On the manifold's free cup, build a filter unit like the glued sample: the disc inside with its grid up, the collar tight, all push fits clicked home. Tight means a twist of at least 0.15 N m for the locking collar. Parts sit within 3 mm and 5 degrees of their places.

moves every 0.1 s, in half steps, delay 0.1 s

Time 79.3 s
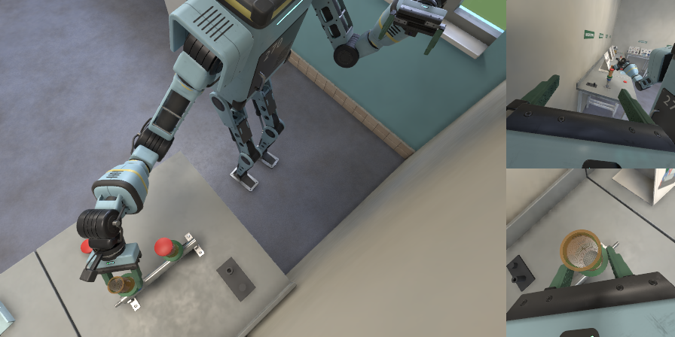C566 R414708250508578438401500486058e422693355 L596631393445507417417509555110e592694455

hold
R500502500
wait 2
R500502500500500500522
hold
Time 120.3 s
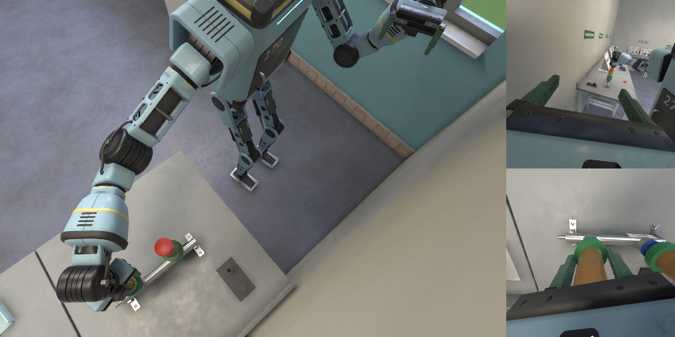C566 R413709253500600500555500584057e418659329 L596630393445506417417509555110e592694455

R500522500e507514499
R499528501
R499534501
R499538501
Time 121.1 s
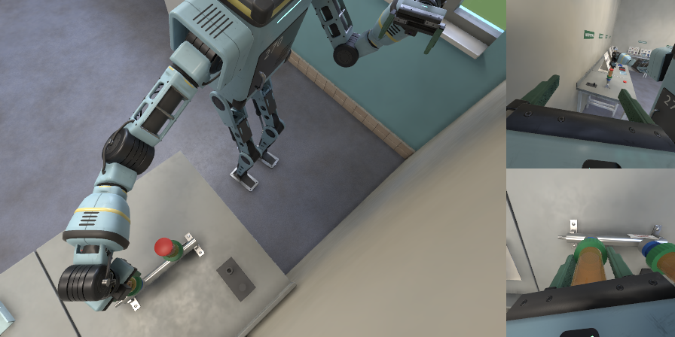C566 R412709253499600500555501584057e419659328 L596631394445506417417509556110e592694455

R501552501
R501554501
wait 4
R501548501
R501542501
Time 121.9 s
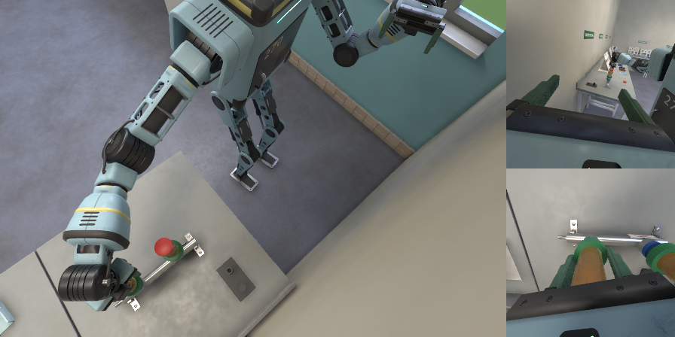C566 R412709253499600500555501584057e419659328 L596631394445506417417509555110e592694455

R501536501
R501528501
R501520501
R503514500
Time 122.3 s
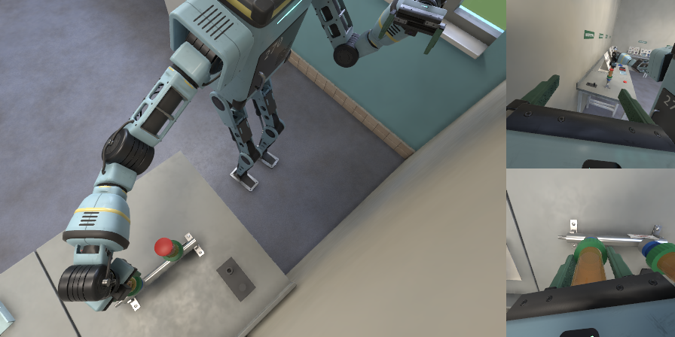C566 R412709253499600500555501584057e419659329 L596631394445506417417509555110e593694455

R503508500
R503506500
R503504500
R503502500
hold
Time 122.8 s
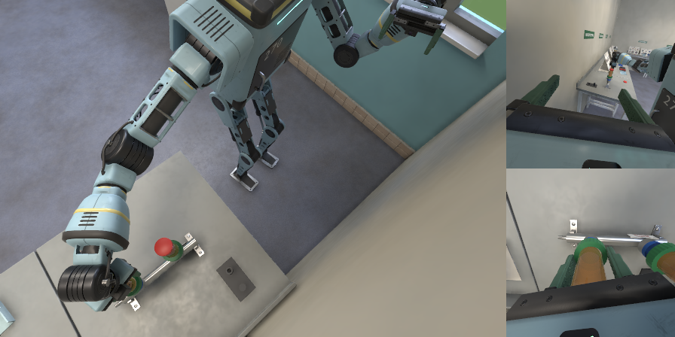C566 R412709253499600500555500584057e419660329 L596630393445507417417509555110e593694455

hold
hold
R501498501
R501494501
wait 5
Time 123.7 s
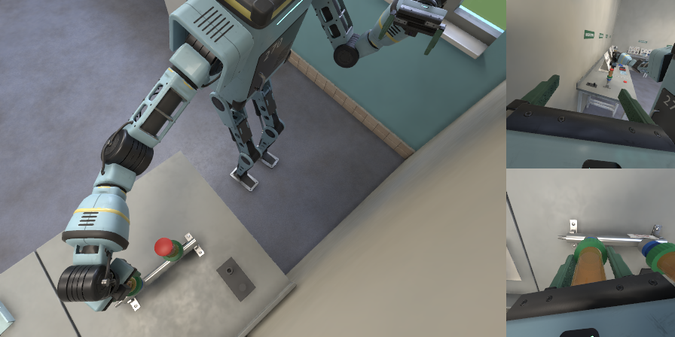C566 R412709253499600500555500584057e418660329 L596630393445507417417509555110e593694455

R501496501
R501500501501504499500
R501500501501524499500
R501500501501548499500
R501502501501572499500
R501502501501586499500
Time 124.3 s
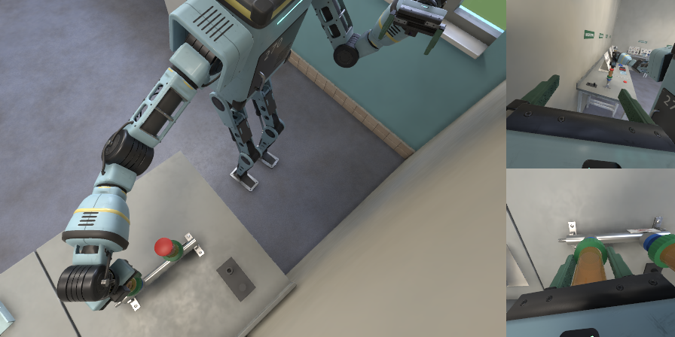C566 R412709253500600500572500569057e419660329 L596630393445507417417509555110e592694455

R500502503501584499500
R500502503501570499500
R500502503501544499500
hold
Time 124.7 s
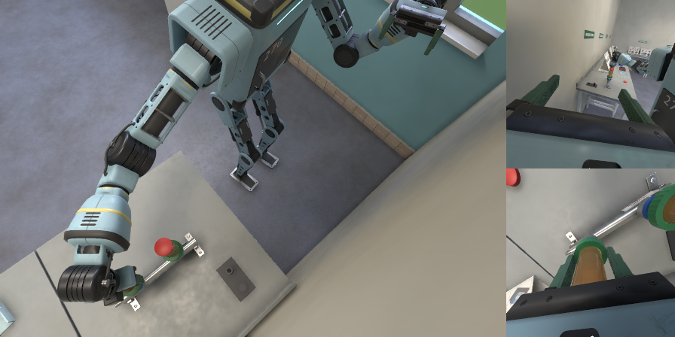C566 R413709253500600500596500528058e420662329 L596631393445507417417509555110e592694455

hold
hold
R500502503503502500500
R500502503503502500519
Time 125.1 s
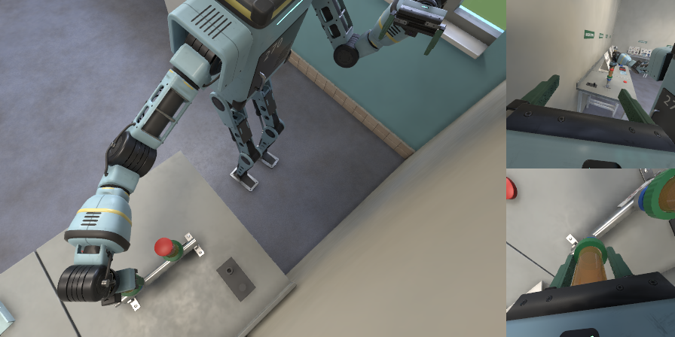C566 R413709253500600500598500522058e420662329 L596631393445507417417509555110e592694455

hold
hold
hold
hold
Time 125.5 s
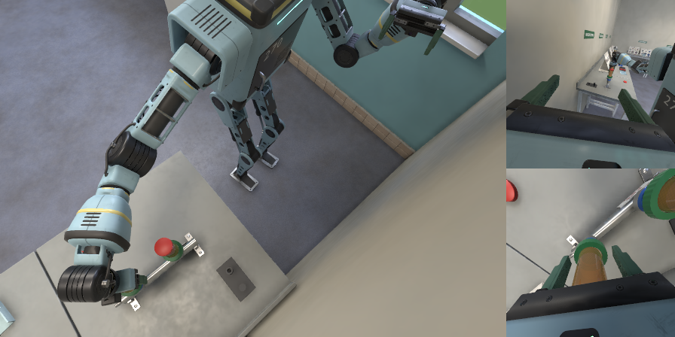C566 R413709253500600501598500521077e420661329 L596631393445507417417509555110e592694455

hold
R500484500500480500500
R499462499499456499500
R497434497497432500500
R491424502493416501500
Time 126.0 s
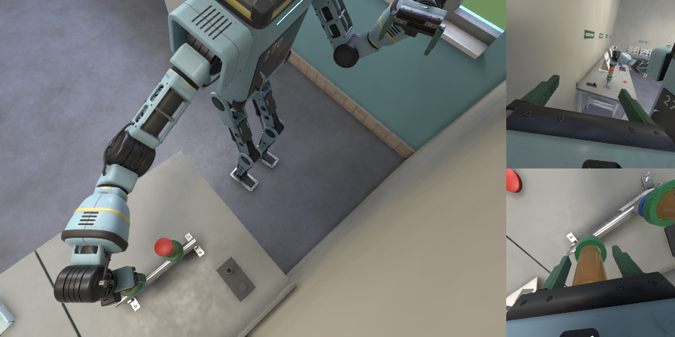C566 R412704253500600501591500542077e418658328 L596631393445507417417509556110e592694455

R465444516484410504500
R438476530479410506496
R424508548474410513500
R428528561471408519497
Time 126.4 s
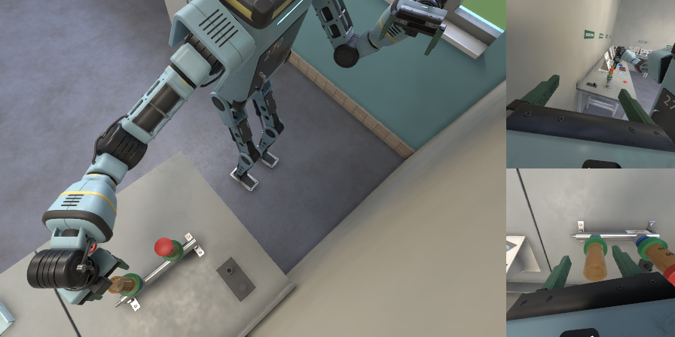C566 R403694257500599488546510588073e410663339 L596631393445506417417509556110e592694455

R435542568471408527500
R440546571470408536500
R443550571473412544500e472552635
R442552570475414550500e482540634
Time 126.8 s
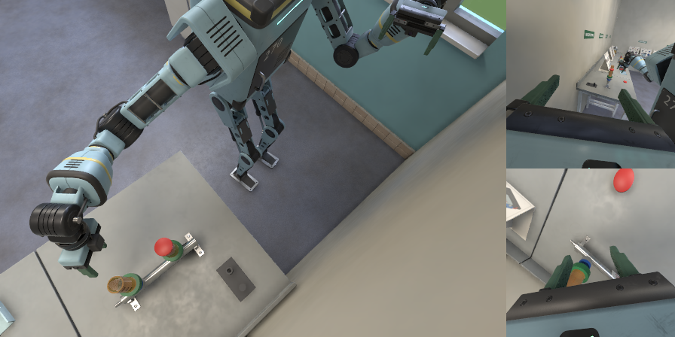C566 R390703272495594465476533592070e401676367 L596631393445506417417509556110e593694455

R441554565479418557500
R438556563482422566500
R436558551486434567500
R432556538487448563500
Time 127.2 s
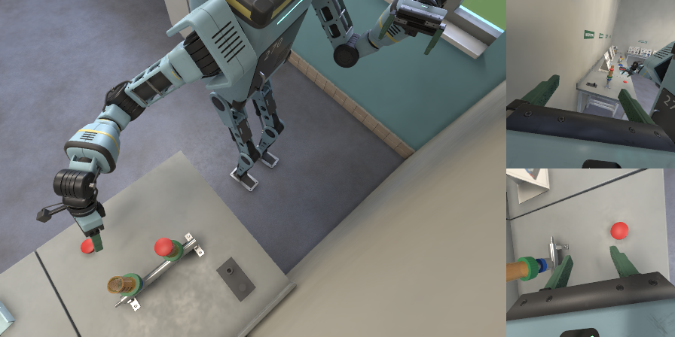C566 R377715286482582446418519555070e400679393 L596631393445507417417509556110e592694455

R443548517488472543500
R457538504486496521500
R476524495488506508500
R487516495494506503500
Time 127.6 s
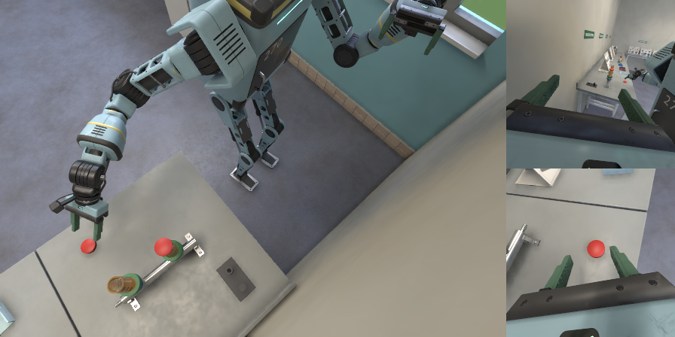C566 R366724290471571435408499540070e403683399 L596631393445507417417509555110e592694455

R496506496
hold
hold
hold
hold
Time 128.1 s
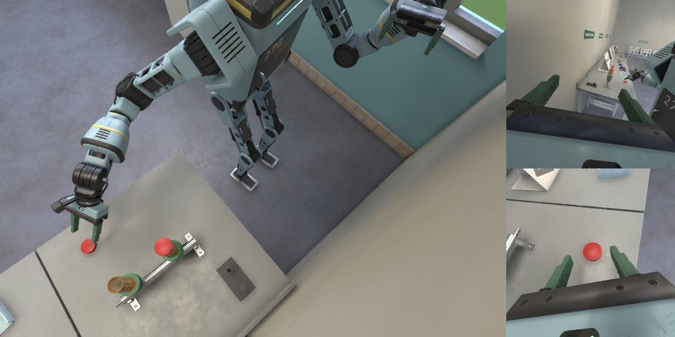C566 R365726289470570435409499542070e404684398 L596631393445507417417509555110e592694455

R498512491
R494526484
R490538477
R488540475497502500500
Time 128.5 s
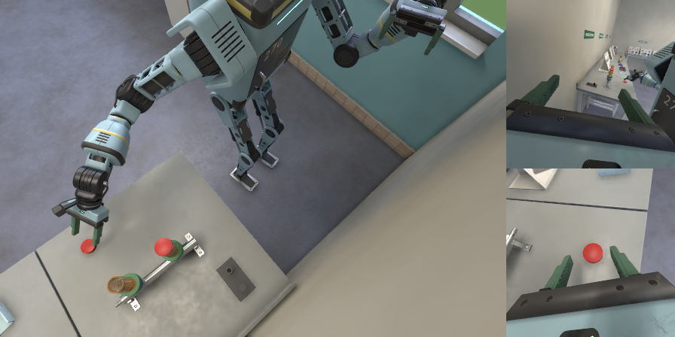C566 R364731286470570435409499542070e404685394 L596631393445507417417509555110e592694455

R490536477
R491528484
R495520488
R498514491
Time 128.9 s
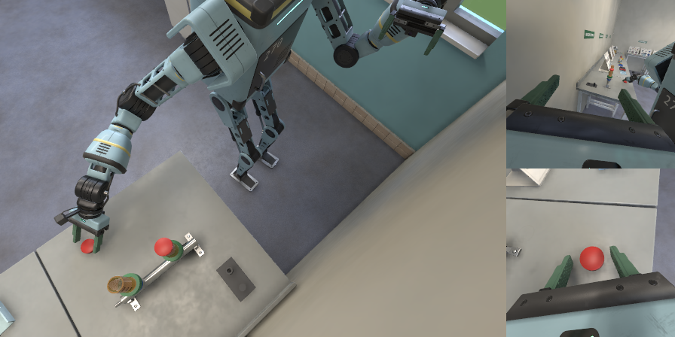C566 R362736282469569434409500542070e405687390 L596631393445507417417509555110e592694455

R499508496
R499502499
hold
hold
R500500500500500500474
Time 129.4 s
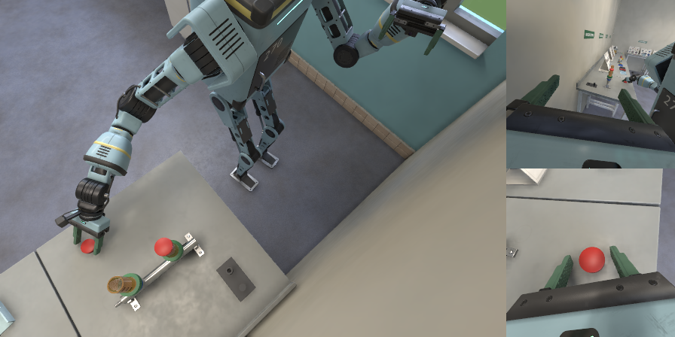C566 R362738281469569434409500542070e406687388 L596631393445507417417509555110e592694455

hold
hold
hold
hold
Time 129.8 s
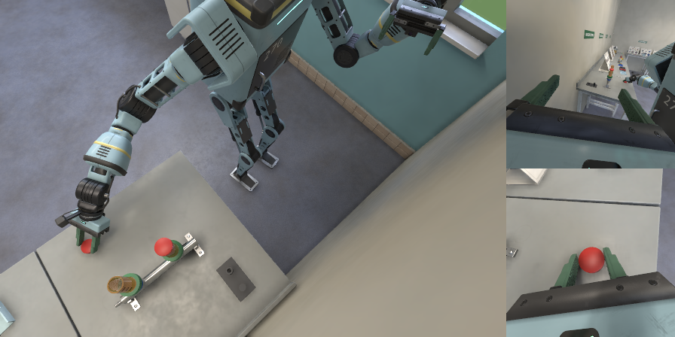C566 R362738281469569434409500542046e406687388 L596631393445507417417509555110e592694455

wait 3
R501480499
R506458497500498500500
R520438492500492500500
R534426487500488500500
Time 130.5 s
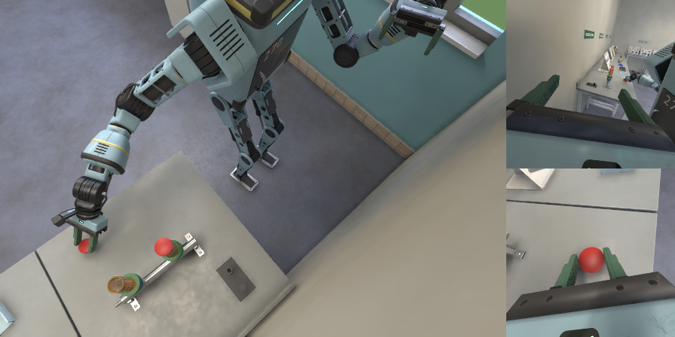C566 R364730281471569434408500540046e404685390 L596631393445507417417509555110e592694455

R549420479500486500500
R559420476500484500500
R563420474500484500500
R563424474500484500500
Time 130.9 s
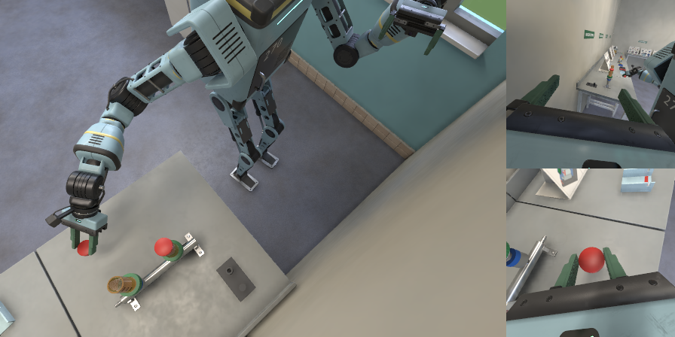C566 R375713276478569431405500530046e400679389 L596631393445507417417509555110e592694455

R565424473500484500500
R566424474500482500500
R566424474500482500500
R566426474500484500500
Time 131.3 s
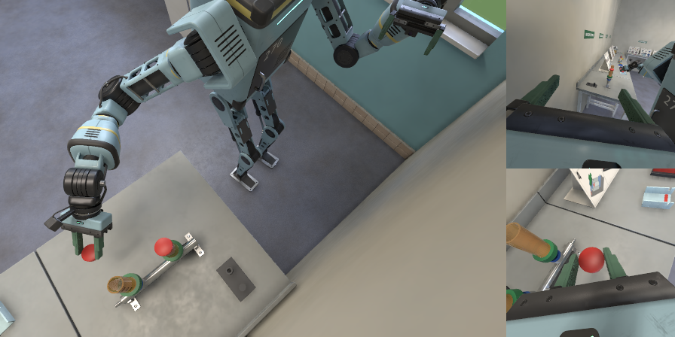C566 R389696270487569429402500518046e396673385 L596631393445507417417509555110e592694455

R563430474500484500500
R558438477500484500500
R543452482500488500500
R530466489499492499500
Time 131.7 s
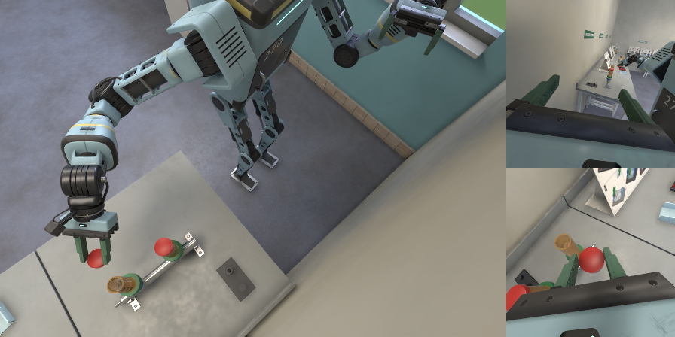C566 R401683265494569428400499507046e394668378 L596631393445507417417509555110e592694455

R517478492499494499500
R509488495
R504496499
hold
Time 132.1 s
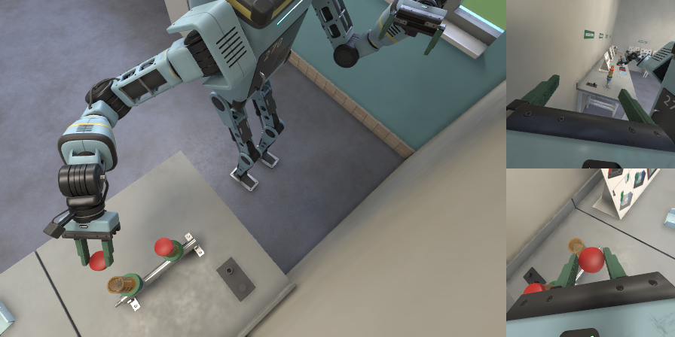C566 R404680264497568427400500505046e394667376 L596631393445507417417509555110e592694455

hold
hold
hold
R509500483500500500490
R520500465500500500490
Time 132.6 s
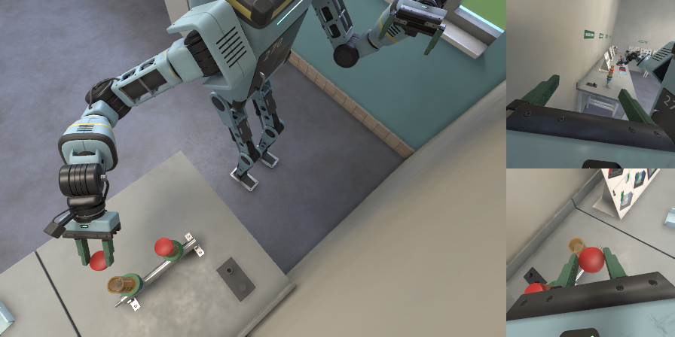C566 R404680264496568427400500505046e394667376 L596631393445507417417509555110e592694455

R530502453501500501490
R532506449
R529512457
R520516468
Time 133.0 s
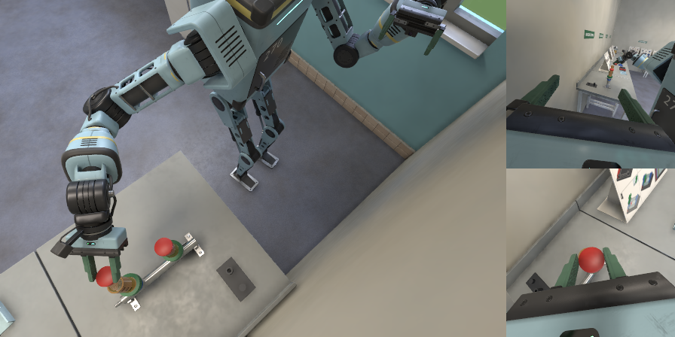C566 R411681253496569428400499505045e396665365 L596631393445507417417509555110e592694455

R511518482
R505518493
R500520500
R500518500
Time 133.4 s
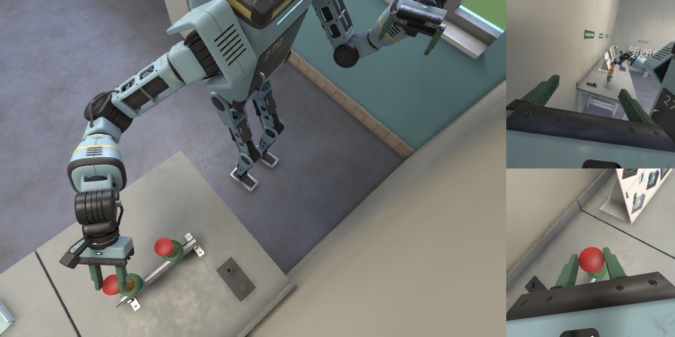C566 R412685251496569427400499505045e397666363 L596631393445507417417509555110e592694455

R500516500
R500514500
R500508500
hold
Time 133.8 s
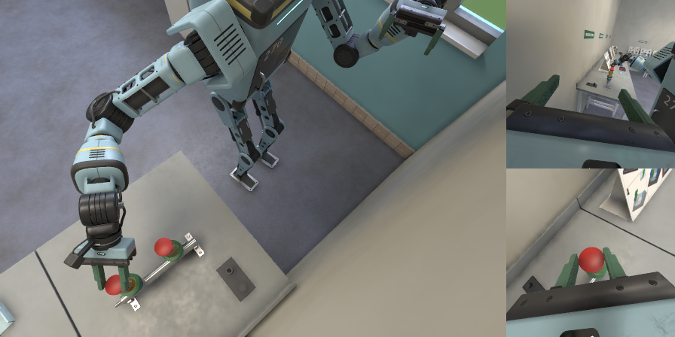C566 R412688251496568427400500505045e398667363 L596631393445506417417509555110e592694455

R500504500
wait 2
R499512499503500500500
R499520496
R497530494506500500500
R499538493
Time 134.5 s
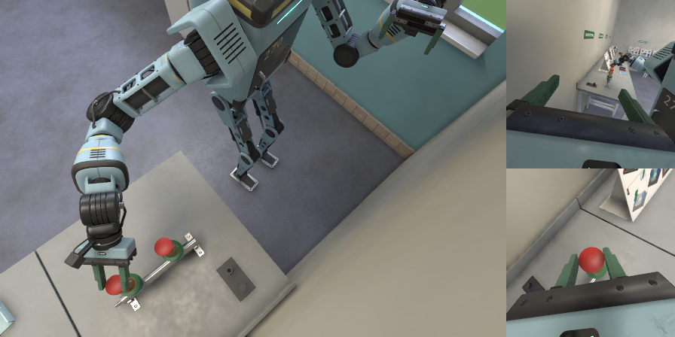C566 R412688250496568427400500505045e398667363 L596631394445506417417509556110e592694455

R498544491508500500500
R498550491
R498552491
R498550491
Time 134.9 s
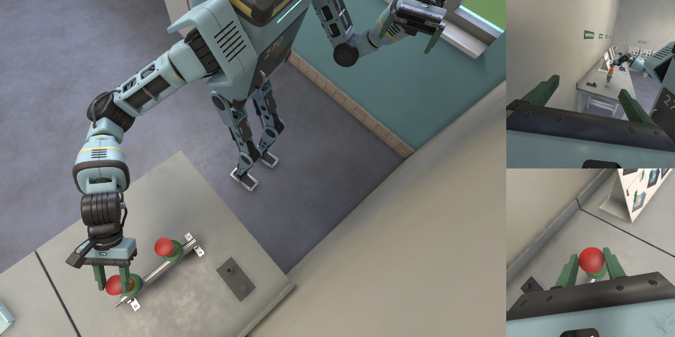C566 R412688250495568427400498505045e398667363 L596631394445506417417509556110e592694455

R497538494
R497524497509500498500
R499510499504500499500
R500498500501500499500
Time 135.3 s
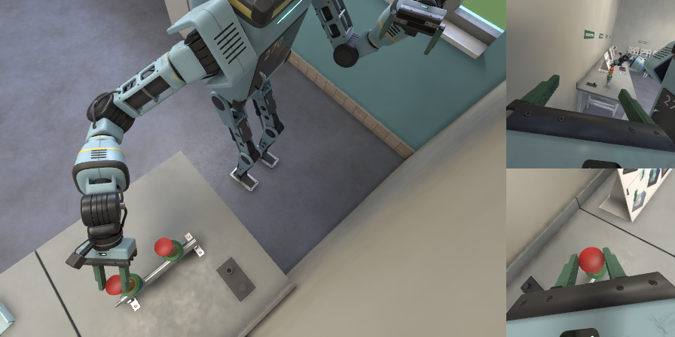C566 R412688250495568427400498505045e398667363 L596631393445506417417509555110e592695455

R500496500
hold
hold
hold
hold
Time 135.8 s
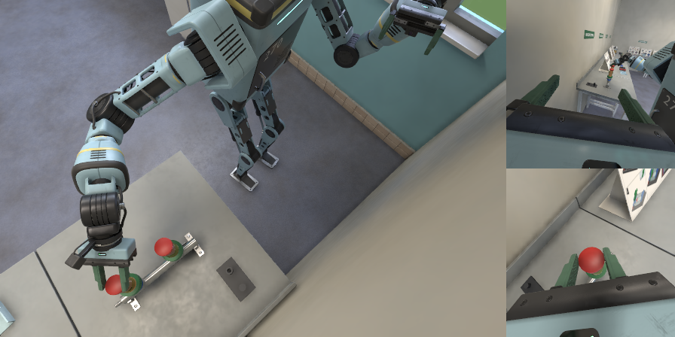C566 R412688250495569428400499505045e398667363 L596630393445507417417509555110e593694455

R500494500499500499523
hold
hold
hold
hold
